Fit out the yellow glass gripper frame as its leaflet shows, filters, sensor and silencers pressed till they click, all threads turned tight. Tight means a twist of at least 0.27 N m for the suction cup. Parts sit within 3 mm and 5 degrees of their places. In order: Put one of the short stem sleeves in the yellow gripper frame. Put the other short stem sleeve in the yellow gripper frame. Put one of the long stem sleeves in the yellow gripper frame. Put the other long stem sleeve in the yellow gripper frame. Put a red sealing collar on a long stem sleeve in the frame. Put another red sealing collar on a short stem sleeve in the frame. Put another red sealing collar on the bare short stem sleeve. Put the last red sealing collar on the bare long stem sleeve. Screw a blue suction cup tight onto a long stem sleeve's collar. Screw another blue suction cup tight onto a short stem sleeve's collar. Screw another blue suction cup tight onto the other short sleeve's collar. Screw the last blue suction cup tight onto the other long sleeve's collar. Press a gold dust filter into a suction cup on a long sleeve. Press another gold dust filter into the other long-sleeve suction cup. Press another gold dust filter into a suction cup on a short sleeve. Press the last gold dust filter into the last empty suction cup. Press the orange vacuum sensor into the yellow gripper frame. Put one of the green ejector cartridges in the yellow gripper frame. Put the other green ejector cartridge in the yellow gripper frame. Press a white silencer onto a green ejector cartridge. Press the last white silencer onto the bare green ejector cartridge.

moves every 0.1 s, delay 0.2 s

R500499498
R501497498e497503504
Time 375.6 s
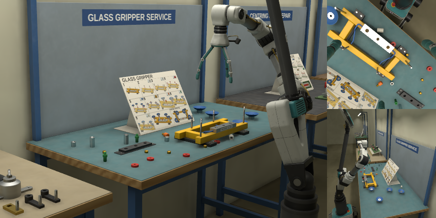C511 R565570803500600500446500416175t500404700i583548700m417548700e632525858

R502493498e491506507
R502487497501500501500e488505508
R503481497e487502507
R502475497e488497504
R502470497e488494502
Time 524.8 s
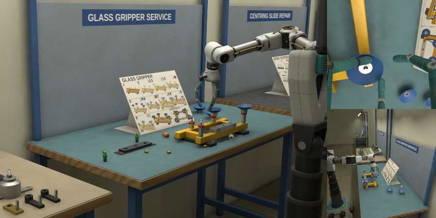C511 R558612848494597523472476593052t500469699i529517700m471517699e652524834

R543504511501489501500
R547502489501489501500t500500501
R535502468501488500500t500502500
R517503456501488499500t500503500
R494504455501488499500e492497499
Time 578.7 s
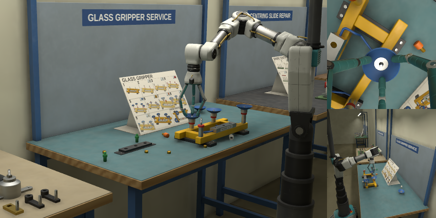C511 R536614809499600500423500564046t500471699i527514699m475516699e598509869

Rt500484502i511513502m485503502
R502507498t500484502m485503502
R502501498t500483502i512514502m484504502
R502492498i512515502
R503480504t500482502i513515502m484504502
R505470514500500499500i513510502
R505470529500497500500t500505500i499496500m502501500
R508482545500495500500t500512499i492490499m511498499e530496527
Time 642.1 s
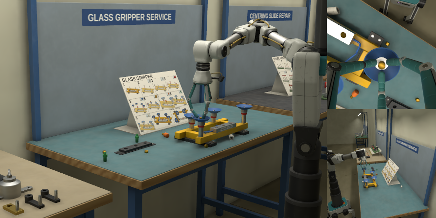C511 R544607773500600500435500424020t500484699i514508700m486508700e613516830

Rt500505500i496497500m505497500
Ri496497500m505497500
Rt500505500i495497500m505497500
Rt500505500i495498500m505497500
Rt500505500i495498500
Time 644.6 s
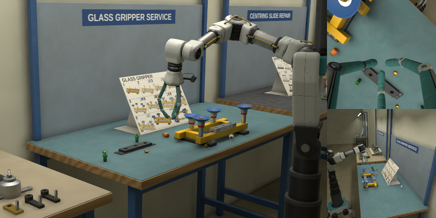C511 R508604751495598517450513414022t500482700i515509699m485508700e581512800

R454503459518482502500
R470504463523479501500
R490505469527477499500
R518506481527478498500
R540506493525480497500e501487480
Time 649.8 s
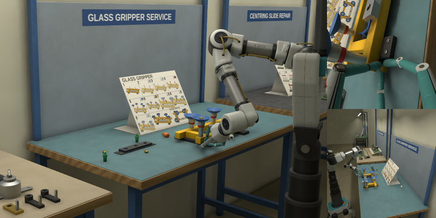C511 R550636765473553580516585450007t500495698i510504699m487505699e562527764

R489468479494501497500t500504499
R484479480483501493500t500500502i500499502m500500502
R480491484473501490500i499499501
R480502490466500488500t500501502i497498501m502499502
R482508494464499488500t500502500i495497499m504498500
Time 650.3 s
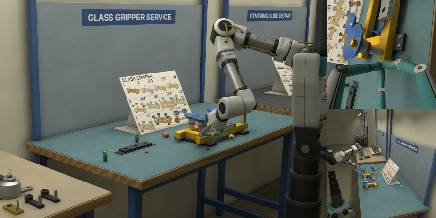C511 R546623757475560576519580443000t500496698i506504699m493504698e565516767

R489507497473499492500m505497500
Rt500505498i493496497m507496497
Rt500506498i492496497
hold
hold
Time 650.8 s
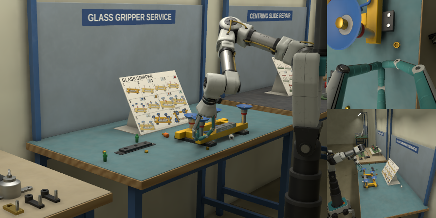C511 R540627753485589544528546416000t500496700i506503700m494503701e576515794

R500500499m506496497
hold
R501499499
R501491499t500505498i493496497m506497497
R501481498
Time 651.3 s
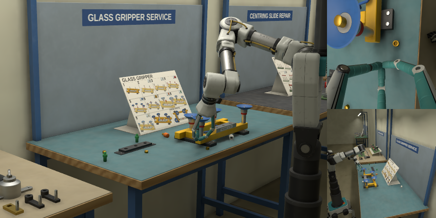C511 R540628752485589543528546416000t500497700i506504700m494504700e576515794

R501470499501504499500i494496497
R502463499502510497500t500504498i494496497
R503464500506520494500t500501499i496498498m503498499
R504469499509528492500t500492500i504502499m496502500
R505475498513532491500t500485500i510506500m490506500e484493462
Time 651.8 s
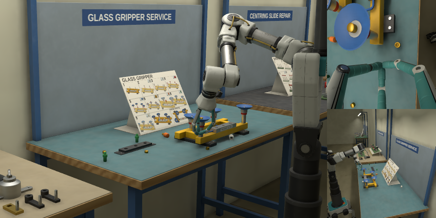C511 R540619752488589545525546415000t500497699i506504700m494504699e578510794

R507480498515534491500t500485500i511507500m489506500e483497460
R509484499518533492500i508505500m492504500
R511487501521532493500e482504454
R511495503524530494500i501500500e483504447
R511505504526529495500t500501500i500499500m501500500e482514447
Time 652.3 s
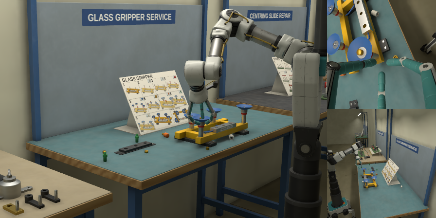C511 R545608753522579558492560421025t500480699i516510700m484510700e572507779

R508517504527525496500m501500500e480532453
R505528505526521497500e479550464
R502534506519514498500
R502538505
R501538505504502500500
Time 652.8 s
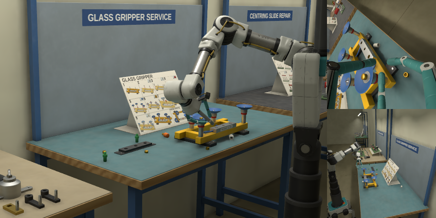C511 R551610756554552566472585456026t500481699i517510699m484510699e563516759

R501539505
R500536504
R501532504e497525496
R501521502
hold
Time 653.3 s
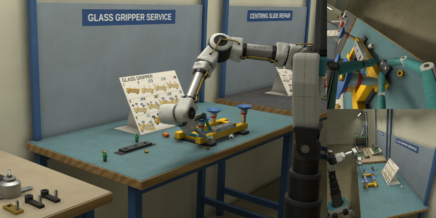C511 R551626759559545567470589466025t500481699i517510699m484510699e560533756

hold
hold
hold
hold
hold
hold
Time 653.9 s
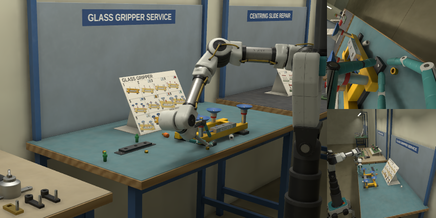C511 R551632760559545567470589466025t500481699i517510699m484510699e559536755

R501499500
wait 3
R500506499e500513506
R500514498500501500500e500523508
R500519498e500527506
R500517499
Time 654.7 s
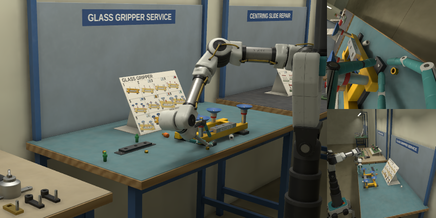C511 R551632760558545567470589466025t500481699i517510699m484510699e559537756

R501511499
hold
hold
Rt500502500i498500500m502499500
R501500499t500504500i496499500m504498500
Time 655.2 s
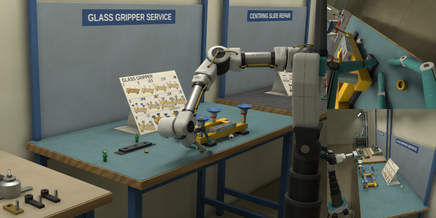C511 R551639760559545567470589466025t500481699i517509699m484509699e559544757

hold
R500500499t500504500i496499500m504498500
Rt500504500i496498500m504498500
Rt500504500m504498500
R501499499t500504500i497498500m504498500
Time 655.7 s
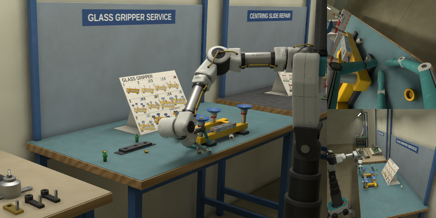C511 R551639760559545567470589466016t500485699i513507699m488507699e559545757

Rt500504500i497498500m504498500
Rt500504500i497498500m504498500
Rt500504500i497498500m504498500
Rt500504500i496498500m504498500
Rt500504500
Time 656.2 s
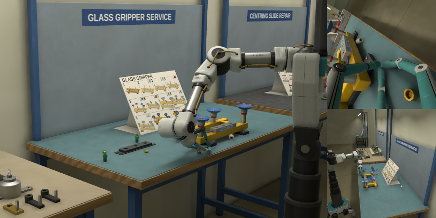C511 R551639759559545567470589466003t500492699i508504699m494503699e559545757

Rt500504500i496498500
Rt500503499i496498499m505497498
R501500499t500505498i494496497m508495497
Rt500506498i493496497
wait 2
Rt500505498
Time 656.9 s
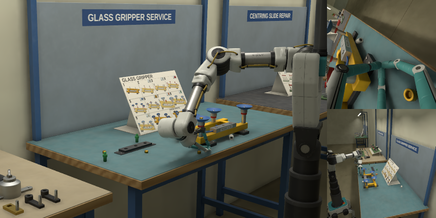C511 R551639760559545567470589466000t500495700i505503700m496503700e559545757

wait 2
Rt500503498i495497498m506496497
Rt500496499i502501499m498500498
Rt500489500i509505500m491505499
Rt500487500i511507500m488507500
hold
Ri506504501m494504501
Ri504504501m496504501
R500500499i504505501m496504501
